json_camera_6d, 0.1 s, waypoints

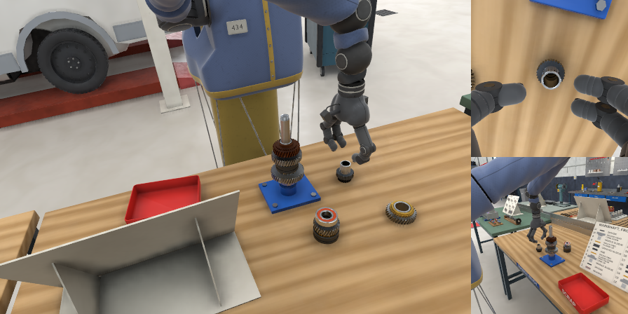R 301 -10 873, 14 81 57, -39 -49 78, 51, tips 0 -38 161, 15 36 162, -15 36 163. Base. Camera 631, -13 -80 -58
{"arm": {"position": [0.301, -0.010, 0.873], "rotation": [-0.912, 0.330, -0.244, -0.387, -0.489, 0.782], "gripper": 0.051, "thumb": [0.000, -0.038, 0.161], "index": [0.015, 0.036, 0.162], "middle": [-0.015, 0.036, 0.163]}, "base": [0.000, 0.000, 0.000]}

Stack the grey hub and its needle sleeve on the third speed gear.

{"arm": {"position": [0.301, -0.008, 0.875], "rotation": [-0.910, 0.332, -0.250, -0.393, -0.492, 0.777], "gripper": 0.052, "thumb": [0.000, -0.038, 0.161], "index": [0.015, 0.036, 0.162], "middle": [-0.015, 0.037, 0.162]}, "base": [0.000, 0.000, 0.001]}
